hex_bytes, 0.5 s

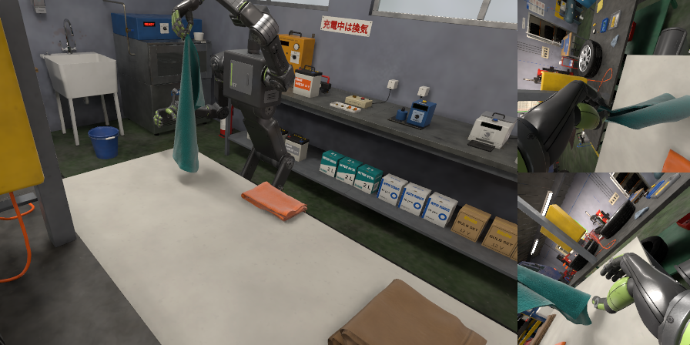R -411 556 1525, 49 3 -87, -87 -3 -49, 46, tips 15 16 124, 21 77 125, 4 78 126, -12 79 122, -27 81 110. L -269 146 1326, 20 91 -37, 96 -10 27, 0, tips 15 -46 122, 21 -54 125, 4 -55 124, -12 -50 122, -27 -52 109. Base. Camera 1549, 4 47 88, 100 -8 0

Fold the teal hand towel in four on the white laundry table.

80080080080080080084D800800800800800800800800800800800800800800800800800800800800800FFF800800800800800800800800800800800800800800800800800800
